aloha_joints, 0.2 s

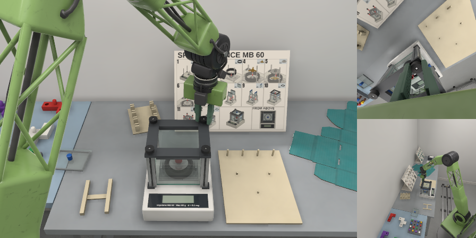R joints 1 26 110 0 44 165, 755 -17 200, 0 0 -100, 23 -97 0, 24. Torso joints 577. Base. Camera 130 -398 814, 61 47 -64, 60 -80 -1
[0.026, 0.447, 1.922, 0.002, 0.769, 2.886, 0.23, 0.577, 0.000, 0.000, 0.000]

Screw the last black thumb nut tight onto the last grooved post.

[0.026, 0.446, 1.924, 0.002, 0.769, 2.771, 0.33, 0.577, 0.000, 0.000, 0.000]
